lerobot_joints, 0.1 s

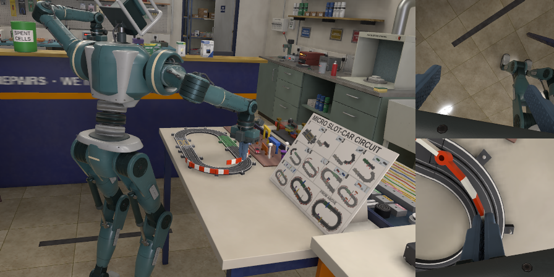R joints 87 133 -108 120 -99 71 -4, 125 -548 48, 1 -1 -100, -14 -99 1, 3. L joints 13 129 -9 107 128 -85 8, 326 445 319, 0 0 -100, 0 -100 0, 110. Torso joints 430. Base. Camera -1141 -1062 581, 83 45 -33, 49 -87 6
{"right_j1.pos": 87.0, "right_j2.pos": 133.3, "right_j3.pos": -108.0, "right_j4.pos": 120.1, "right_j5.pos": -99.0, "right_j6.pos": 71.2, "right_j7.pos": -3.7, "right_grip.pos": 2, "left_j1.pos": 12.8, "left_j2.pos": 128.7, "left_j3.pos": -8.8, "left_j4.pos": 107.4, "left_j5.pos": 127.9, "left_j6.pos": -85.1, "left_j7.pos": 8.4, "left_grip.pos": 100, "t1.pos": 429.9, "forward.pos": 0.0, "left.pos": 0.0, "turn_left.pos": 0.0}

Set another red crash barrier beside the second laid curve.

{"right_j1.pos": 86.7, "right_j2.pos": 133.4, "right_j3.pos": -109.9, "right_j4.pos": 119.1, "right_j5.pos": -99.5, "right_j6.pos": 69.5, "right_j7.pos": -3.9, "right_grip.pos": 0, "left_j1.pos": 12.7, "left_j2.pos": 128.8, "left_j3.pos": -8.6, "left_j4.pos": 107.3, "left_j5.pos": 128.1, "left_j6.pos": -85.2, "left_j7.pos": 8.3, "left_grip.pos": 100, "t1.pos": 429.4, "forward.pos": 0.0, "left.pos": 0.0, "turn_left.pos": 0.0}
